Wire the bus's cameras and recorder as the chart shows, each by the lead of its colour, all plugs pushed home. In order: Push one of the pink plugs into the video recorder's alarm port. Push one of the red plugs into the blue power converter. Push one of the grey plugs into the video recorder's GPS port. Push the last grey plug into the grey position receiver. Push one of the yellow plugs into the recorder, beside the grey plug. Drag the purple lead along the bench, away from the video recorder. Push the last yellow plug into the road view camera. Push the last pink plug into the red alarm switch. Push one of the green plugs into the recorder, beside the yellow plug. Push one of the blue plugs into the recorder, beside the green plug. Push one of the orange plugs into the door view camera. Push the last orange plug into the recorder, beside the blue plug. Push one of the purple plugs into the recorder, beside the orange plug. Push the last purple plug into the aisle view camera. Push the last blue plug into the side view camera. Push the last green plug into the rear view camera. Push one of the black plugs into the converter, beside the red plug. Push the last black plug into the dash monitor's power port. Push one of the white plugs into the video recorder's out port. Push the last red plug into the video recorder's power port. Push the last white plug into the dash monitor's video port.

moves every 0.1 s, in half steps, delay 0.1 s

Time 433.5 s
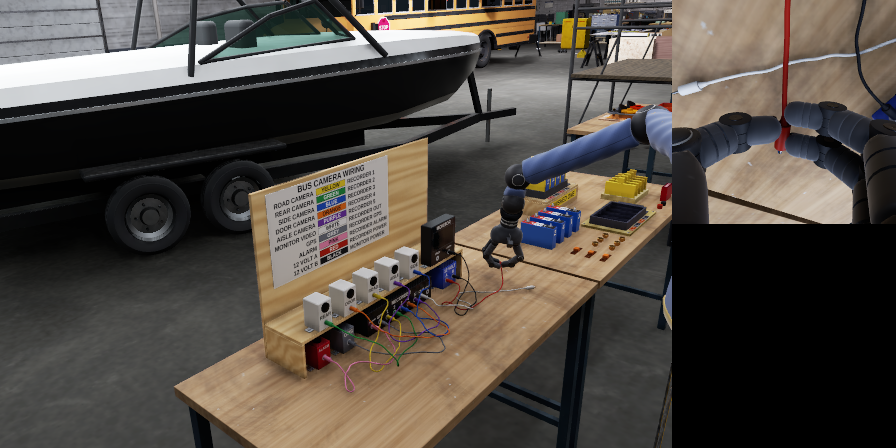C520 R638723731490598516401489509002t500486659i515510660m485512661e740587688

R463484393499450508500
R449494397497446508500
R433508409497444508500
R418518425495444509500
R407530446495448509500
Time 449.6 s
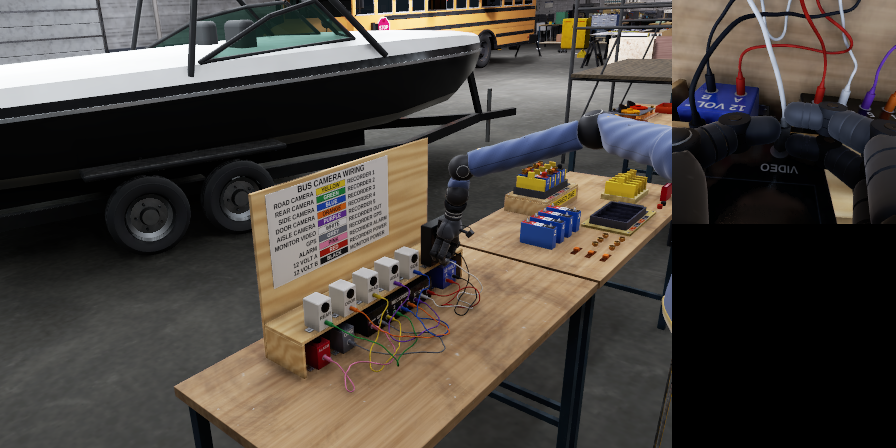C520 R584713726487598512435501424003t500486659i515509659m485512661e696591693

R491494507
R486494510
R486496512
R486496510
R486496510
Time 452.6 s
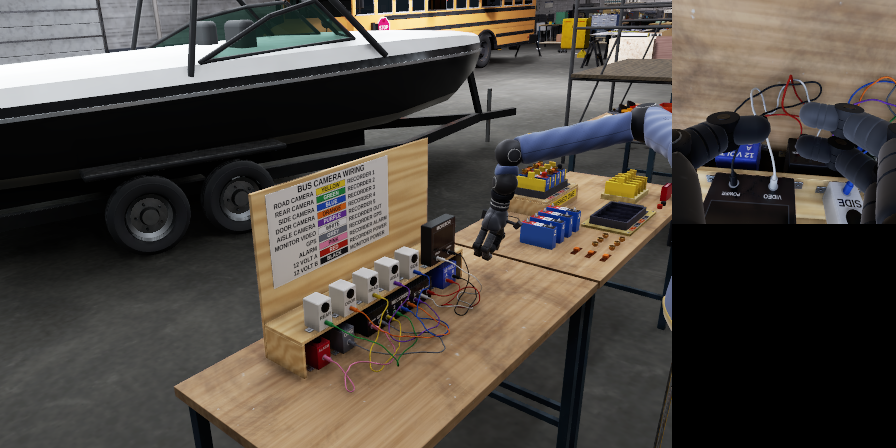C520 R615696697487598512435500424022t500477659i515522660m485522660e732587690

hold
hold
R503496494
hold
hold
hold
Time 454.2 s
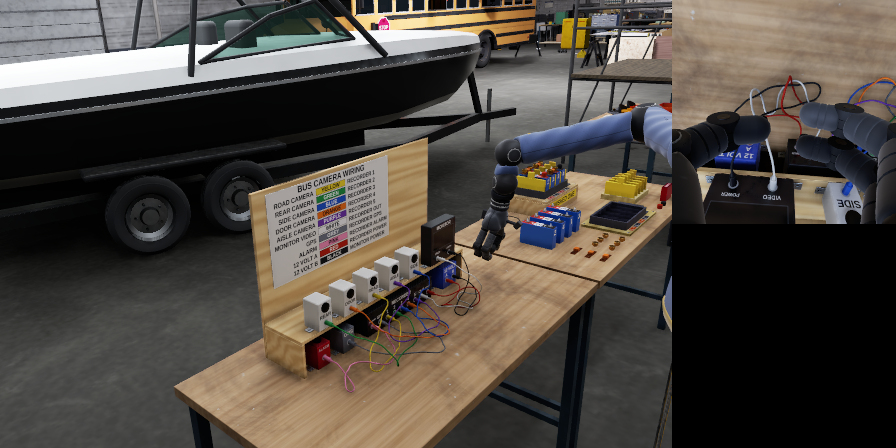C520 R616695696487598512435500424022t500477659i515522660m485522660e732587690

done
